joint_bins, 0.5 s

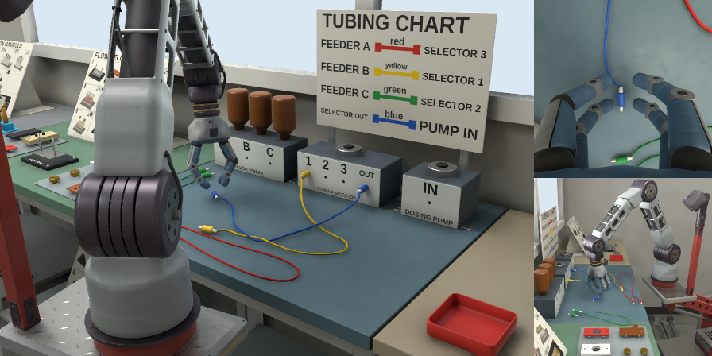R joints -23 28 108 -5 55 -108, 734 169 53, -14 -14 -98, -70 72 0, 24, tips 18 -20 146, 18 20 147, -18 20 147, -18 -20 147. Torso joints 405. Base. Camera -270 -540 512, 82 46 -35, 48 -88 -3

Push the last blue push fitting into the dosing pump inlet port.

129 134 129 126 121 131 29 128 133 126 128 120 125 128 119 125 128 136 125 128 128 128 128
